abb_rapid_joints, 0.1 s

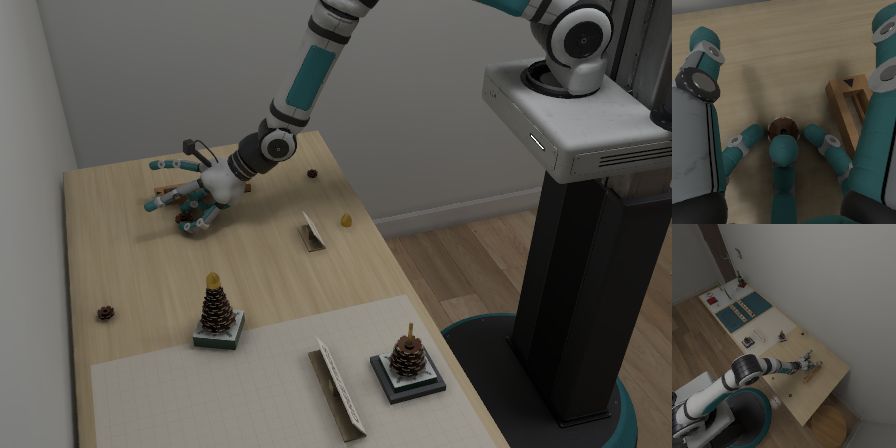R joints 9 58 96 0 -26 144, 778 -109 21, 77 -12 -63, -59 -50 -63, 82, tips 0 -94 146, 104 -33 136, 18 25 147, 12 -17 94, -29 -10 146. Torso joints 760. Base. Camera 785 1111 891, -20 -77 -60, -97 25 0
MoveAbsJ [8.7,58.2,96.4,-0.2,-25.6,144.3], vmax, fine, tool0;
g_MoveTo 81.7;
Set_thumb [0.0,-94.4,145.6];
Set_index [103.5,-33.4,136.0];
Set_middle [18.3,24.9,147.1];
Set_ring [12.4,-17.3,93.6];
Set_little [-29.2,-9.8,146.4];
Set_torso [759.6];
Set_base [0.0,0.0,0.0];

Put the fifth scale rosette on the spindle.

g_MoveTo 76.0;
Set_thumb [0.0,-94.1,145.7];
Set_index [102.8,-33.6,135.7];
Set_middle [13.3,17.9,146.1];
Set_ring [12.5,-17.3,93.3];
Set_little [-22.2,-6.8,146.4];
Set_base [0.0,-0.2,0.0];
